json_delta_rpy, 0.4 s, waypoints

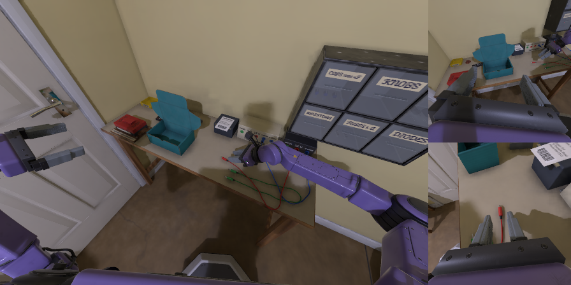R 558 -61 843, 39 64 -66, 86 -52 0, 34. L 389 432 1097, 81 -49 -32, -58 -77 -28, 94. Base. Camera 130 5 1386, 69 4 -73, 6 -100 0

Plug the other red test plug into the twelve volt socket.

{"right": {"position": {"x": 10.7, "y": 16.6, "z": -17.8}, "rotation": {"roll": 0.1, "pitch": -0.2, "yaw": 0.0}, "grip": 0.32}}
